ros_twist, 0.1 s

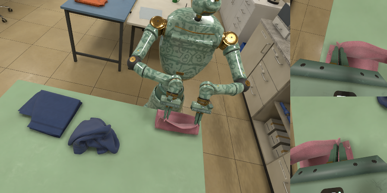R 577 -72 910, 54 -1 -84, 0 -100 1, 5. L 570 115 909, 53 1 -85, 0 -100 -2, 4. Base. Camera 1228 -220 1756, -68 0 -74, -15 98 14

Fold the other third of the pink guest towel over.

right_twist: {linear: {x: 0.073, y: -0.002, z: 0.003}, angular: {x: -0.02, y: 0.03, z: -0.01}}
right_gripper: {position: 0.007}
left_twist: {linear: {x: 0.081, y: -0.005, z: -0.002}, angular: {x: 0.00, y: 0.00, z: 0.00}}
left_gripper: {position: 0.000}
cmd_vel: {linear: {x: -0.073, y: 0.000}, angular: {z: 0.00}}
